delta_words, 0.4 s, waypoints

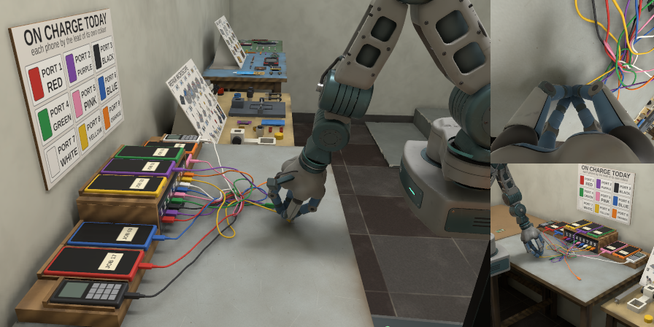R 98 497 808, -25 91 34, 19 -30 94, 0, tips 0 -10 156, 10 0 157, 0 8 157, -16 0 159. Base. Camera 530, 0 42 91, 100 0 0

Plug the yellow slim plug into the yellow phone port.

R right 10 near 12 cw 3t500511494i482500489m500483489r523500487
